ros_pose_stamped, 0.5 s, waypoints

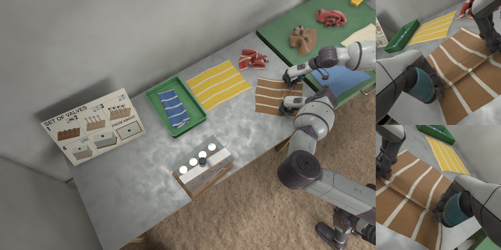R 894 -53 20, -1 0 -100, 71 70 -1, 0, tips 19 49 153, 29 63 155, 6 64 154. L 776 90 20, 0 -1 -100, -83 -55 1, 0, tips 22 -46 153, 30 -64 155, 6 -60 152. Base. Camera 526 851 1268, 37 -20 -91, -58 -81 -6
right_pose: {position: {x: 0.8937, y: -0.0531, z: 0.0203}, orientation: {x: -0.387, y: -0.922, z: 0.002, w: 0.002}}
right_gripper: {position: 0.0000}
right_thumb: {thumb_x: 0.0186, thumb_y: 0.0490, thumb_z: 0.1529}
right_index: {index_x: 0.0292, index_y: 0.0626, index_z: 0.1549}
right_middle: {middle_x: 0.0064, middle_y: 0.0637, middle_z: 0.1539}
left_pose: {position: {x: 0.7756, y: 0.0898, z: 0.0204}, orientation: {x: 0.882, y: -0.472, z: 0.003, w: 0.004}}
left_gripper: {position: 0.0000}
left_thumb: {thumb_x: 0.0217, thumb_y: -0.0458, thumb_z: 0.1534}
left_index: {index_x: 0.0299, index_y: -0.0640, index_z: 0.1553}
left_middle: {middle_x: 0.0058, middle_y: -0.0599, middle_z: 0.1517}
base: {forward: 0.0000, left: 0.0000, turn_left: 0.000}

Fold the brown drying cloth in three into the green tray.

right_pose: {position: {x: 0.8942, y: -0.0559, z: 0.0283}, orientation: {x: -0.387, y: -0.922, z: 0.004, w: 0.002}}
right_thumb: {thumb_x: 0.0246, thumb_y: 0.0778, thumb_z: 0.1409}
right_index: {index_x: 0.0282, index_y: 0.0425, index_z: 0.1466}
right_middle: {middle_x: 0.0069, middle_y: 0.0551, middle_z: 0.1494}
left_pose: {position: {x: 0.7756, y: 0.0898, z: 0.0264}, orientation: {x: 0.883, y: -0.470, z: -0.002, w: 0.003}}
left_thumb: {thumb_x: 0.0246, thumb_y: -0.0764, thumb_z: 0.1407}
left_index: {index_x: 0.0284, index_y: -0.0421, index_z: 0.1453}
left_middle: {middle_x: 0.0067, middle_y: -0.0552, middle_z: 0.1495}
base: {forward: 0.0001, left: -0.0001, turn_left: 0.000}
